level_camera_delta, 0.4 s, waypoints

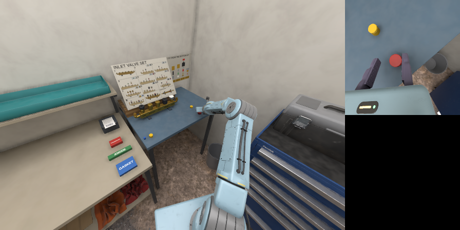R 269 601 832, -5 64 77, 100 0 7, 51. Head -13 38. Camera 1465, 0 62 78, 100 0 0

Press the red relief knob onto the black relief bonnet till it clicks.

R495513500499499499492 E500499
